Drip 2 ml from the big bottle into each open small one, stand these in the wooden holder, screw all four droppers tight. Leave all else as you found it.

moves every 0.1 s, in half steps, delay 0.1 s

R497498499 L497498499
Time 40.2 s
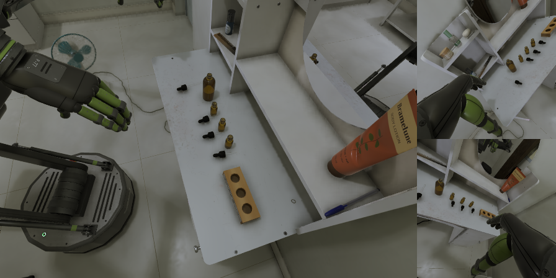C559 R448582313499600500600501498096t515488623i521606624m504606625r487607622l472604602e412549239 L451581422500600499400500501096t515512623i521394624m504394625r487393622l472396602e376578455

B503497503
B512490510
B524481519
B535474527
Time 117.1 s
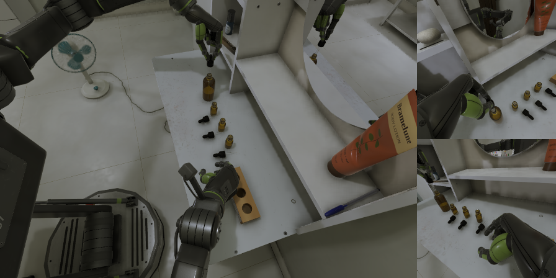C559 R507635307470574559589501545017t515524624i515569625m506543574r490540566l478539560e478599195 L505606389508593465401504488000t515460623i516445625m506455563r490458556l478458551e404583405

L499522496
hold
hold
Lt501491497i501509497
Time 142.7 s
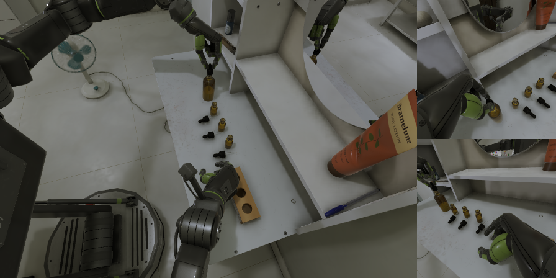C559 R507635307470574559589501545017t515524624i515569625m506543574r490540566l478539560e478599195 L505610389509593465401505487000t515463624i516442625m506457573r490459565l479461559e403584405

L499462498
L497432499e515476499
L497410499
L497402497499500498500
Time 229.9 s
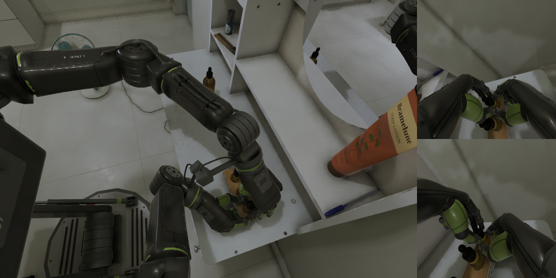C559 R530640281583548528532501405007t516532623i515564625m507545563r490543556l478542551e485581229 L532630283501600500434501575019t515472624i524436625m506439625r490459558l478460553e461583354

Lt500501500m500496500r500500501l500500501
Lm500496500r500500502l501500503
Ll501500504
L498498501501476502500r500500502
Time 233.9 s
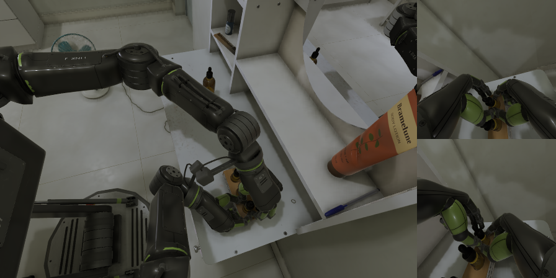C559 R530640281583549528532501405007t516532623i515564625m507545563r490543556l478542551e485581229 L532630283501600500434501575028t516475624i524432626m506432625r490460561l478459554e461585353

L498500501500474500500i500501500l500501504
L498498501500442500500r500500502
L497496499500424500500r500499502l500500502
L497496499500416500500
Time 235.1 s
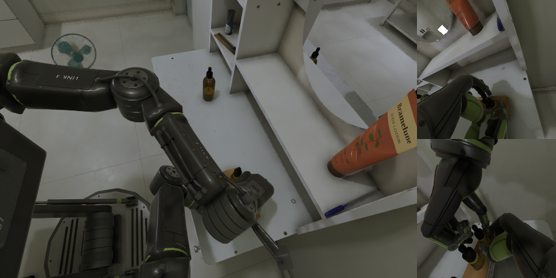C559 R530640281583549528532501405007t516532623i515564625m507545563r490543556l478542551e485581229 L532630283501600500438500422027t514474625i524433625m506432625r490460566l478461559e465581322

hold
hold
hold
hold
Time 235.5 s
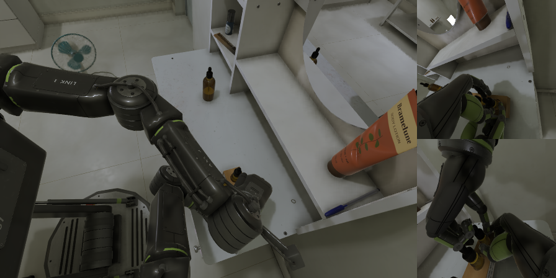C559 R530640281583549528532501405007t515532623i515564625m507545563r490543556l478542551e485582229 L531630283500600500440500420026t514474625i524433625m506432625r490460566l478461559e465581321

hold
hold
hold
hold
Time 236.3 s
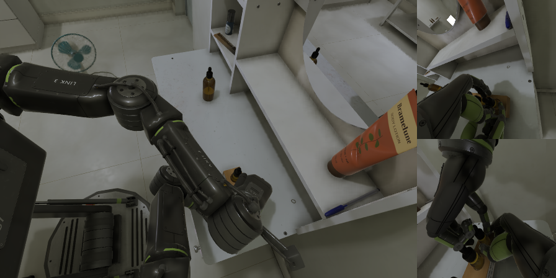C559 R530640281583548528532501405007t515532623i515564625m507545563r490543556l478542551e485582229 L531630283500600500440500420026t514474625i524433625m506432625r490460566l478461559e465581321

Lt501493499i500505500m500505500
hold
Lt500494500i500506500m500505500
Lt500501500i500506500m500505500
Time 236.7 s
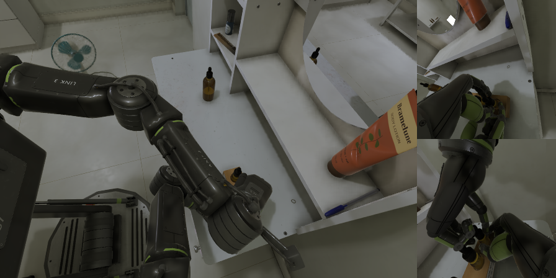C559 R530640281583548528532501405007t515532623i515564625m507545563r490543556l478542551e485582229 L531630283500600500440500420018t515470624i524437626m506436625r490460566l478461559e465581321

Li500501500m500505500
Lm500505500
Lm500505500
Lt501495499i499504499m500501499
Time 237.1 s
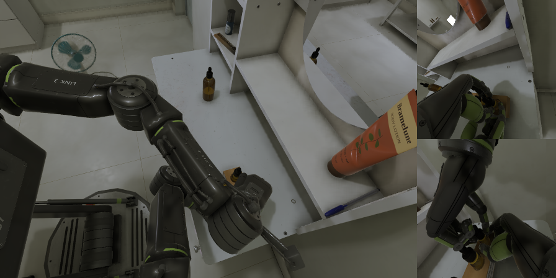C559 R530640281583548528532501405007t515532623i515564625m507545563r490543556l478542551e485582229 L531630283500600500440500420017t515472625i524438626m506441625r490460566l478461559e465581321

Lt501491498i499506499m500502498r500500498l501500498
Li499505499r500500497
L500498500500522500500t501491498r500500497l501500497e502490525
L502498499500568500500i499505498m500503499r500500497
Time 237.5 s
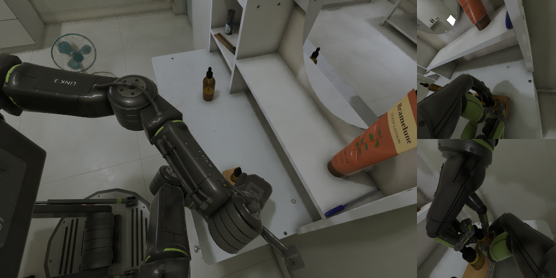C559 R530640281583548528532501405007t515532623i515564625m507545563r490543556l478542551e485582229 L531630283500600500438500421015t515471624i524439626m506442625r490460564l479461558e466580323

L502498499500604500500r500500497l500500498
L500498500498616501500t501491498r500500497l500500498
L497498499498612501500t501489497i499506498m499503498r500500497l500499498e484504596
L497500499497604499500t501488497m499504498r500500497l501499498
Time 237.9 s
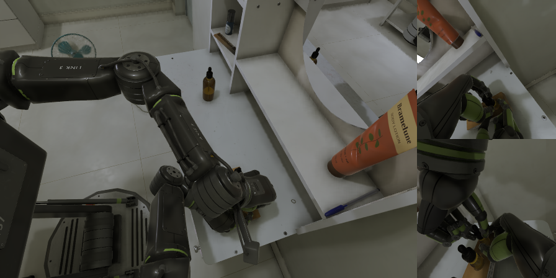C559 R530640281583549528532501405007t515532623i515564625m507545563r490543556l478542551e485582229 L532630283500600501401500485014t515470624i524440625m506442625r490460561l479461555e464580345

L499500498497596499500t500488497i499507498l500499498e486500553
R498504501500500500500 L499498498498590501500r500499498l500499498
L499498498500582500500t500489497
L499498498497574499500t500491498i499506498m500503499
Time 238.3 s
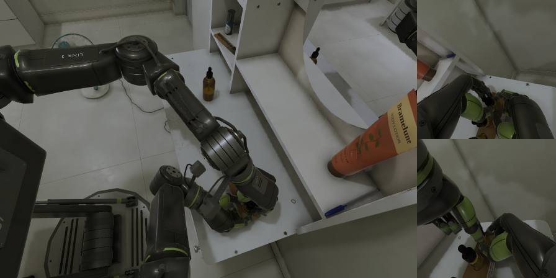C559 R530640281583548528532501405007t515532623i515564625m507545563r490543556l478542551e485582229 L532630283500600501412500547013t515469624i524439626m506442625r490459558l479459552e462581353

L500498500497548499500t500497499i500502499m500501499
Lt500501500i500499500m500499500r500501501l500500501
L497498499500504500500t500503500i500497500m500497500
Lt500504500i500495500m500495500
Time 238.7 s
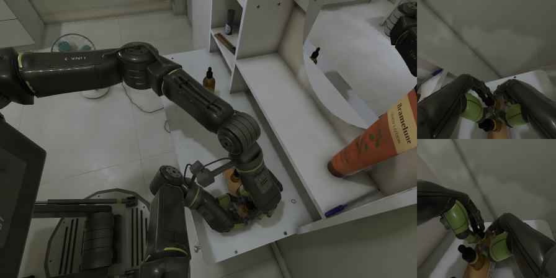C559 R530640281583548528531501405007t515532623i515564625m507545563r490543556l478542551e485582229 L532630283501600500434501575016t515471624i524438626m506441625r490460558l478459552e461584353

Lt500505500i500494500m500492500r500500502l500500502
Lt500501500
Li499498500r500499504l501502503
L500498500500496500500m501499501r500500504l501502503
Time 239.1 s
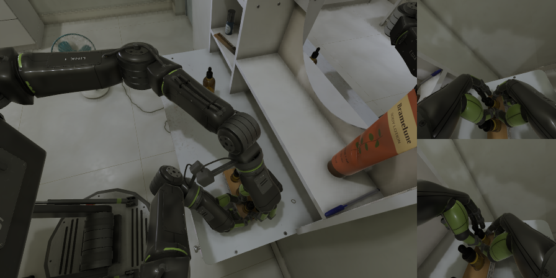C559 R530640281583548528532501405007t515532623i515564625m507545563r490543556l478542551e485582229 L532630283501600499434501575027t515475624i524432626m506433625r490460560l478459554e462585353

L498498501500470500500l500501503
L498498501502440499500r500500502
L499498503502424499500r500500502l500500502
L498498501500416500500
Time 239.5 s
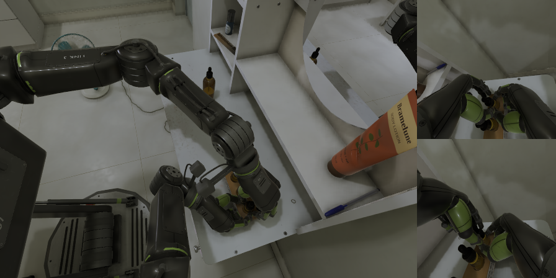C559 R530640281583548528532501405007t515533623i515564625m507545563r490543556l478542551e485582229 L532630283501600500415500553027t515474624i523432626m507432626r491460564l478461558e462581353

L497498499500408500500r499500502l500500502
L499498498500400500500
L500498500500392500500
L498498501500386500500
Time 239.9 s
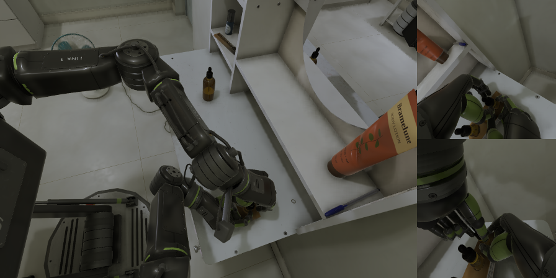C559 R530640281583548528532501405007t515532623i515564625m507545563r490543556l478542551e485582229 L532630283500600500401500484026t515474624i523432626m507432626r490460566l478461560e465580341

L497498499500386500500e508500381
L495498497502406499500t500495500i500505500m500506500
L493498498503448501500t501499500
Li500506500m500506500
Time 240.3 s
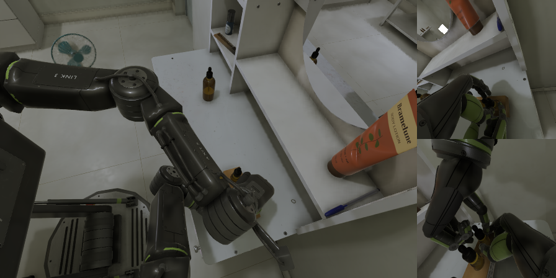C559 R530640281583548528532501405007t515532623i515564625m507545563r490543556l478542551e485581229 L532630283501600500435500424024t515473624i523433626m507434626r490460566l478461560e466580323

Lt500502500i500506500m500506500
L498498501500500500500i500506500m500506500
Lm500504499
Lt500495499i500502499r500500499l501500499
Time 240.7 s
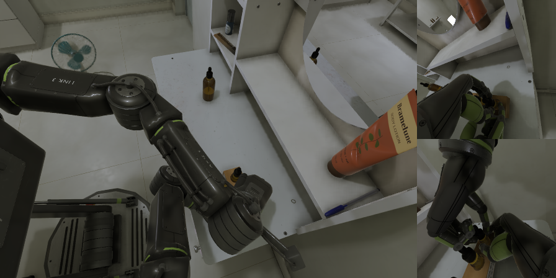C559 R530640281583548528532501405007t515533623i515564625m507545563r490543556l478542551e485581229 L532630283500600500440500420017t515474625i524441626m507441626r490460566l478461560e465580321

Lt501490498i499503498m499504497r500500497l501500497
Lt501487497i499505498m499505497
Lt501489497i499506498m499506497r500500497l501500497
L500498500500518500500i499507497m500507497r500500497l501499497
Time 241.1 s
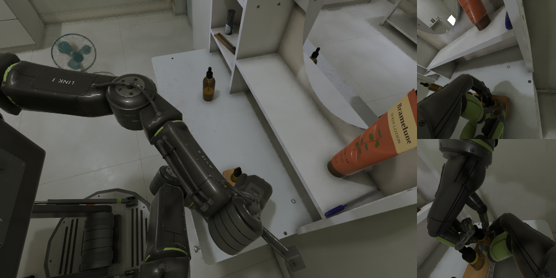C559 R530640281583548528532501405007t515533623i515564625m507545563r490543556l478542551e485581229 L532630283500600500440500420015t515471624i524440625m506442625r490460564l479461558e465580321

L500498500500560500500
L501500502500596500500i499507498r500500497l500500498e499492608
L499500503498614501500l500500498
L498498501498614501500t500489498m500505498r500499497l500500498
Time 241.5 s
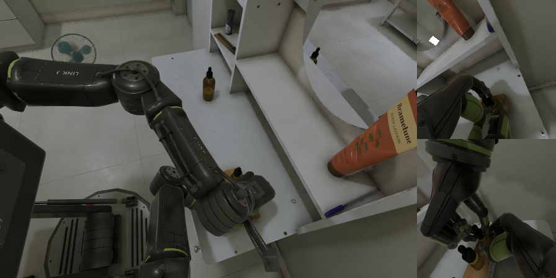C559 R530640281583548528531501405007t515533623i515564625m507545563r490543556l478542551e485582229 L532631283501600501408501460014t515471624i524441625m506443625r490460560l479460554e465579340

L498498501498606501500e481506582
L498500501500596500500r500499498l500499498e484498558
L500500500498588501500
L498500501498582501500
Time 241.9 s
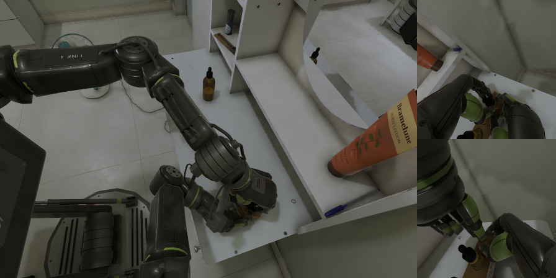C559 R530640281583548528532501405007t515533623i515564625m507545563r490543556l478542551e485582229 L532630283501600501407500537014t515471624i524441625m507442625r490459557l478459552e462580353

L500500500498578501500t500490497r500499499l500499499
L500500500498554501500t500496499i499503499m500503499
L498500501498522501500t500501500i500499500m500499500r500500501l500500501
L498500501t500502500i500497500m500497500r500501501l500501501
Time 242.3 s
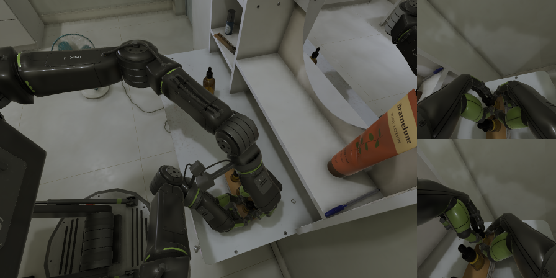C559 R530640281583548528532501405007t515533623i515564625m507545563r490543556l478542551e485582229 L532630283501600500433501574014t515471624i524441626m507442625r490458556l478458551e462584353

L498500501500500500500t500504500i500496500m500496500
Lt500506500i500492500m500491500r500500502l501501502
Lt500502500i500494500r500500502l501501504
Lt500499500m500496500r500501506l501501503
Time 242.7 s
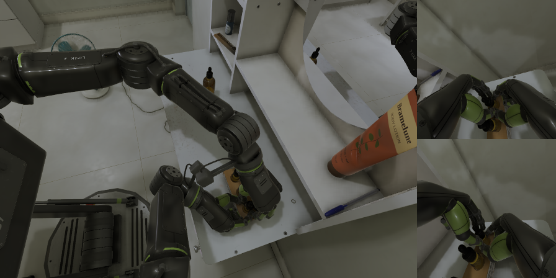C559 R530640281583548528532501405007t515533623i515564625m507545563r490543556l478542551e485582229 L532631283501600499434501575024t515475625i524435626m507436626r490459558l478460552e461584353

Li499500500
L500498500500476500500r500500504l500500502
L498498501501446502500r500500502l500500502
L498496501500430500500r500500502
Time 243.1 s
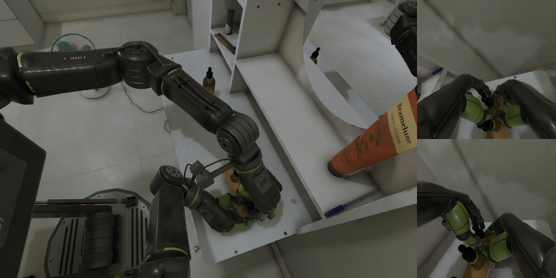C559 R530640281583548528532501405007t515533623i515564625m507545563r490543556l478542551e485582229 L532631283501600500425501566027t515475625i524432626m507432626r490460564l478461556e461582354

L498498501500420500500l500500502
L497498499500412500500
L499498498500404500500l500500502
L499496498500394500500
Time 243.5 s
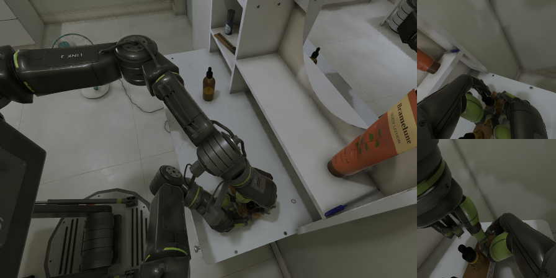C559 R530640281583548528532501405007t515533623i515564625m507545563r490543556l478542551e485582229 L532631283500600500401500510027t515475625i523433626m507432626r490460566l478461559e463579347

L497498499502386499500
L497498499503386501500l501500500e511496382
L496498499501394502500t500494500i500506500m500506500
L496498499502434499500
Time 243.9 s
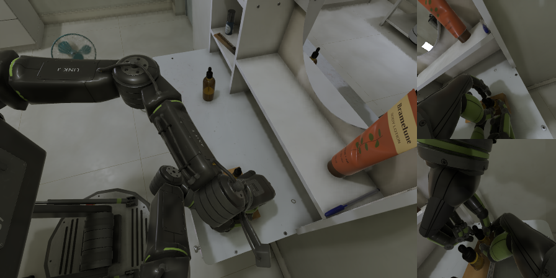C559 R530640281583548528532501405007t515533623i515564625m507545563r490543556l478542551e485582229 L532630283501600499426500433026t515474625i523433626m507432626r490460566l479461559e466579325

Lt500497500i500506500m500506500
L496500501501496502500t500501500i500506500m500506500
Li500506500m500506500
Li500501499m500504499
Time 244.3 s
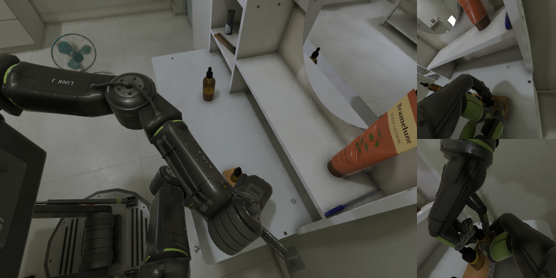C559 R530640281583548528532501405007t515533623i515564625m507545563r490543556l478542551e485582229 L532630283501600500440501420017t515472625i524440626m507439626r490460566l479461559e465579321

Lt501492498i500502498m499502498
Lt501487497i499504498m499503498r500499498l500500498
L497500499500508500500t501487497i499505499m499504498r500500497
L500498500500542500500i499506499m500505498l500500497
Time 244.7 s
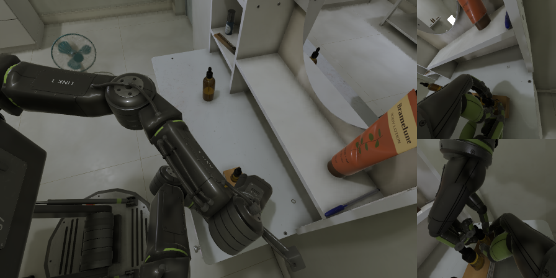C559 R530640281583548528532501405007t515533623i515564625m507545563r490543556l478542551e485582229 L532630283500600500440500420015t515471624i524440625m506441626r490460565l479461559e465579320

L501498502500580500500t501490498i499507498r500500497
L499500504498598501500r500500497l501499498e496492607
L499500503498602501500t500489497r500500497l501499498
L498500501500602500500t500488497m500505498r500500497l500499498
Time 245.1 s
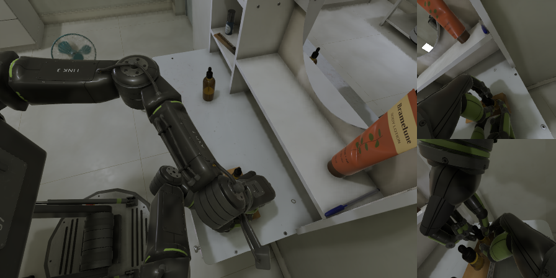C559 R530640281583548528532501405007t515533623i515564625m507545563r490543556l478542551e485582229 L532630283500600500409500459014t515471625i524441626m506441625r490460561l479460556e465578336

L498500501500594500500i498507498l500500498
L500498500497558499500t497488496r500499497l500500498
L499498498497520499500
Lt494489497i499510497m500502499l500499498
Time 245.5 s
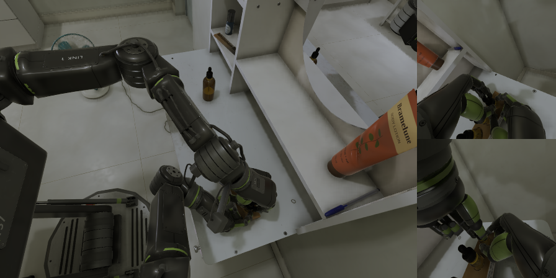C559 R530640281583548528531501405007t515533623i515564625m507545563r490543556l478542551e485582229 L532630283501600500402501520013t519470625i524439626m506443625r491460558l479459553e463580350

Lt493489497r499499499
hold
Lt496492498i499506498m500501499r500499500
Lt500498500i499501500m500501500r501500500
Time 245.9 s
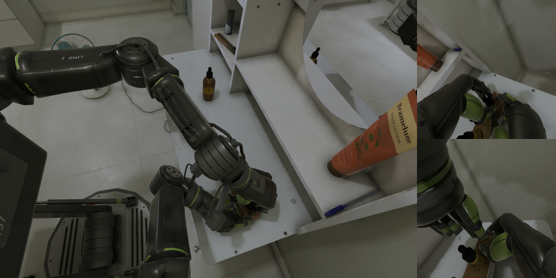C559 R530640281583548528531501405007t515532623i515564624m507545563r490543556l478542551e485582229 L532630283501600500402501521013t518470625i524440626m506443625r490458556l478459551e462580351

Lt501501500i500498500m500498500
Lt500503500i500496500m500496500r500501500l500500501
Lt499506499i500492499m500490500r500501501l500501501
Lt497506499m500490500r499500504l500501501
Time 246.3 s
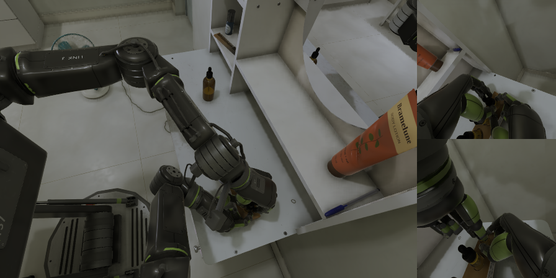C559 R530640281583548528531501405007t515533623i515564624m507545563r490543556l478542551e485582229 L532630283501600500402501522019t519473625i524436626m506440625r491459557l478459551e462581351

Lt497501500i500497500r499501504l501502505
Lm500498500r499501507
L499498503500488500500l500501503e501492496
L500500500500450500500t499498500r500499503l500500502
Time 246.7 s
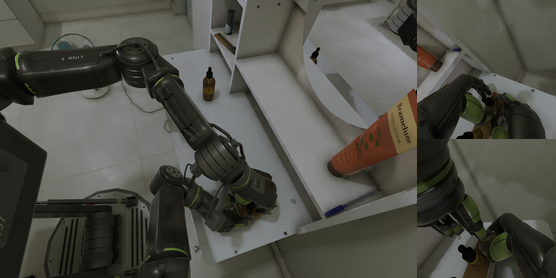C559 R530640281583548528531501405007t515533623i515564624m507545563r490543556l478542551e485582229 L532630283501600500402501521028t516475624i524432626m506432625r490460563l479461556e463580350

L499502498500416500500t499499500r500500502l500500502
L499502496500402500500e515496419
L499496498502398499500r500500501l500500502
L498496501502396499500
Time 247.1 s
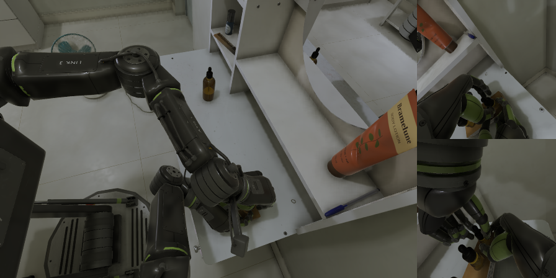C559 R530640281583548528532501405007t515533623i515564624m507545563r490543556l478542551e485581229 L532631283500600499405500469027t515474624i524432626m506432625r490460566l478461558e465579340

L496498499500410500500t500495500i500507500m500504501
L496498499503450501500
L496498501503484501500t500495500i500508499m501505500
Lt500495500i500507500m501506500
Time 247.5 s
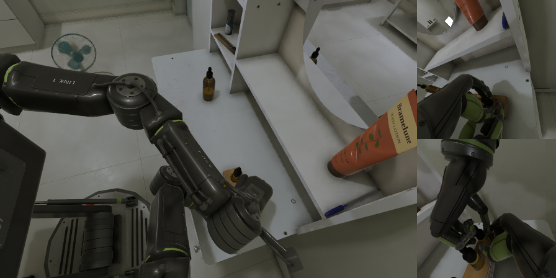C559 R530640281583548528532501405007t515533623i515564624m507545563r490543556l478542551e485582229 L532631283500600500439500421020t515471625i524437626m506435626r490460566l478461559e465580320

Lt500501500i499502500m500506500
Lt500497499i499503499m500501499
Lt501484495i498508497m499505497r500500498l501500499
Lt502472490i498514495m499510495r500500497l501500497
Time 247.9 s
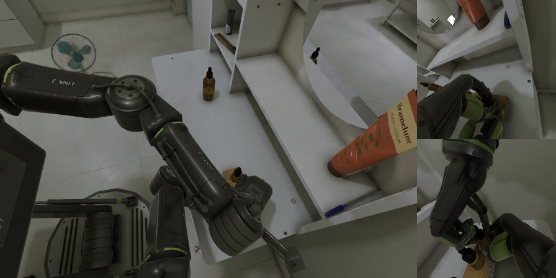C559 R530640281583548528532501405007t515533623i515564624m507545563r490543556l478542551e485582229 L532631283500600500440500420017t515471625i524440626m506439626r490460566l478461559e465580320

L498498501500504500500t503467486i497517493m499514493r500500497
L498498501500518500500t503470487r500500497l501500497
L501498502499528498500t503478492i496513495m500509496r500500497e502492537
L501498502499532498500t503476492i496514495m500510496r500500497l501499498
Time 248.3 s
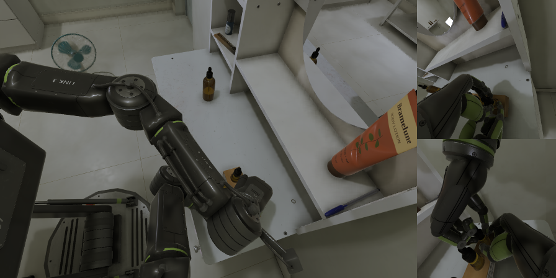C559 R530640281583548528532501405007t515533623i515564624m507545563r490543556l478542551e485582229 L532631283500600501435500424012t515468624i525441626m506440625r490460563l479461556e466580322

L499498503500534500500t502473489i496516494m500511495r500500497l500500498
L498500501500536500500t502469487i497518493m500512495l500500498
L500500500498534501500t500469487r500499497l500500498
L500500500498534501500l500499498
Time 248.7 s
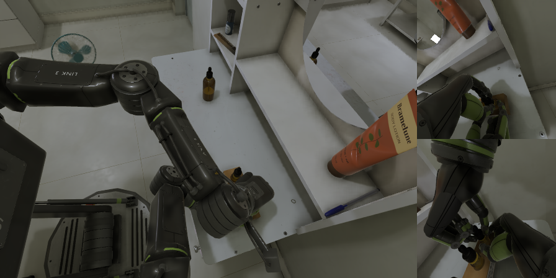C559 R530640281583548528532501405007t515533623i515564624m507545563r490543556l478542551e485582229 L532631283501600501418501442012t518468624i524440626m506441624r490460559l479461554e466579331

L500500500500534500500
L500500500500534500500
L499500498500530500500t495470487m500510495r500499499l500499499
L499500498500518500500
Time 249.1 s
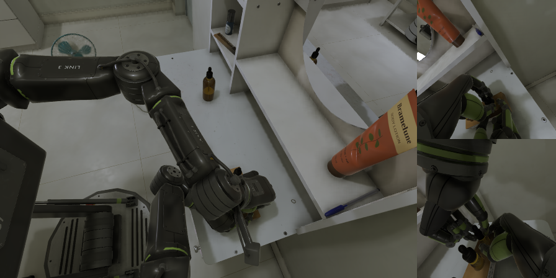C559 R530640281583548528531501405007t516532623i515564624m507545563r490543556l478542551e485582229 L532631283501600500407501464011t521468624i525441626m506442624r490459557l479460552e465579338

Lt493470487r500499499
hold
Lt492470487m500509496r499498499
hold
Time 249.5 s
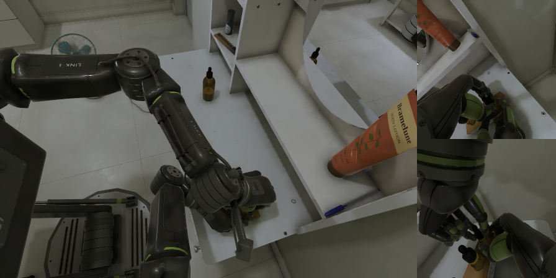C559 R530640281583548527531501405007t516532623i515564624m507545563r490543556l478542551e485582229 L532631283501600501404501472011t521468624i525440626m506442624r490458556l478459551e465580340

L499500498498512501500t491470487e496496514
L499500498498528501500
L499500498500526500500t490470486
Ri509456474 L497500499
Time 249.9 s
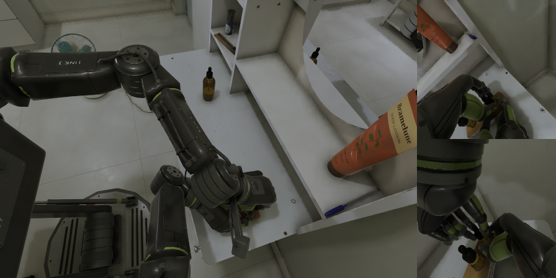C559 R530640281583548527531501405007t516532623i515564624m507545563r490543556l478542551e485582229 L532631283500600500402500481011t521468624i525440626m506442625r490457556l478459551e465579342

hold
Lt489470486
R496502501
Lt488471486
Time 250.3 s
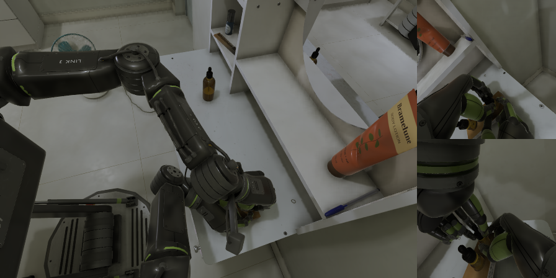C559 R530640281583548527531501405007t517532623i516564624m507545563r490543556l478542551e485582230 L532631283501600501401501486011t521467624i525440626m506442625r490457556l478459551e464579343

hold
hold
Lt488471486
hold
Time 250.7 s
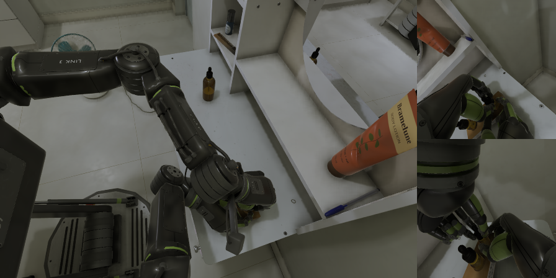C559 R530640281583548527531501405007t517532623i516564624m507545563r490543556l478542551e485582230 L532631283501600500401501485011t519468624i525440626m506442625r490457556l478459551e464579343

hold
hold
hold
Lt491472488i496517493m500509495
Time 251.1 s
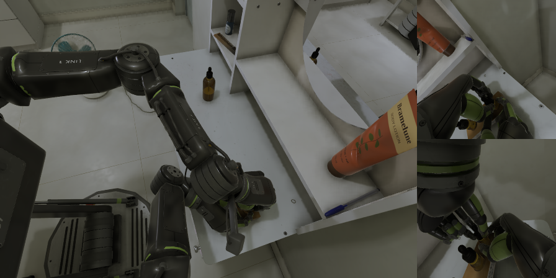C559 R530640281583548527531501405007t517532623i516564624m507545563r490543556l478542551e485582230 L532631283501600500401501485011t518468624i525440626m506441625r490457556l478459551e464579343

Rt501541477i509455473 Lt494486496i498508497m500505498
R496500501 Lt500501500i500499500m500500501
R496498501 Lt500502500i500498500m500497500
Rt500532486i506464483 Lt499504499i500496500m500495500
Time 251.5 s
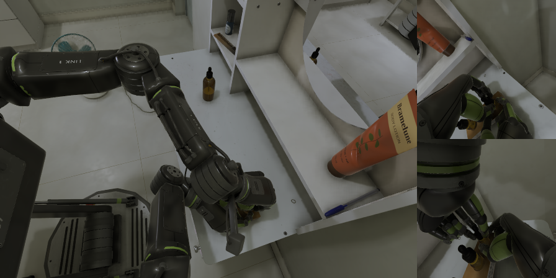C559 R530640281583548527531501405007t516532623i516564624m507545563r490543556l478542551e485581229 L532631283501600500401501485014t521469624i525439626m505441625r490457556l478459551e464579343

R498496501t500511496i502486496 Lt496507500i500490500m500490500r500502502l500501501
Rt501499500i500501500 L498492501t495508500i499492499m501491500r500501504l500501503
R498496501t501497500i499503500 L498466501t497503500i499496499m501495500r500502507l501502506
Ri500503500 L499440503500498500500m501499500
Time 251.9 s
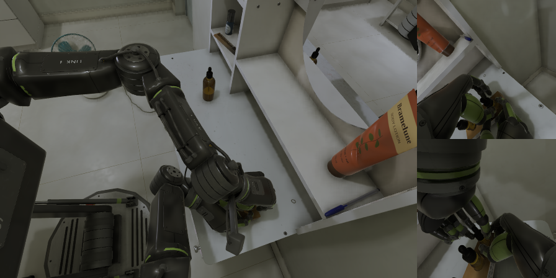C559 R530639281583549528532501405010t515530623i516565625m507545563r490543556l478542551e485581229 L532631283500600500401500486029t517476624i524431626m505432625r490458558l478460552e464579343

R498494501 L496440508500484500500t499498500r500500504
R496494499 L494454513500468500500r500500502l500500503e500468487
R486494496i500498500 L491474518500456500500r500500502l500500502
R473494490t500496500m500499503r500498502l500499502 L490490520500446500500l500500502
